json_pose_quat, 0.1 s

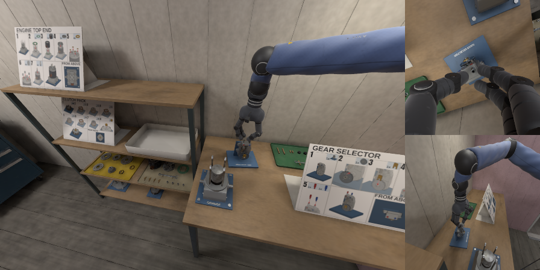R 727 -49 1012, -1 1 -100, 34 94 1, 11, tips 0 -18 176, 15 18 178, -15 14 177. Base. Camera 140 19 1452, 76 21 -62, 27 -96 0
{"arm": {"position": [0.727, -0.049, 1.012], "rotation": [0.004, -0.172, -0.985, -0.005], "gripper": 0.011, "thumb": [0.000, -0.018, 0.176], "index": [0.015, 0.018, 0.178], "middle": [-0.015, 0.014, 0.177]}, "base": [0.000, 0.000, 0.000]}

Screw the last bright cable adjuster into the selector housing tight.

{"arm": {"position": [0.729, -0.046, 1.014], "rotation": [0.000, 0.043, -0.999, -0.004], "gripper": 0.014, "thumb": [0.000, -0.019, 0.176], "index": [0.015, 0.019, 0.178], "middle": [-0.015, 0.017, 0.178]}}
